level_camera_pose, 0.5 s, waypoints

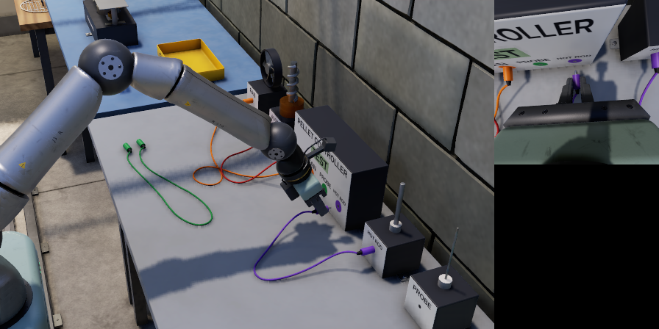R 167 870 1132, 46 87 17, 35 0 -94, 13. Base. Camera 925, 0 56 83, 100 -1 0
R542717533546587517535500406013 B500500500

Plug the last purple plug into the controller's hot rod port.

R548717535546587517535500406000 B500501500
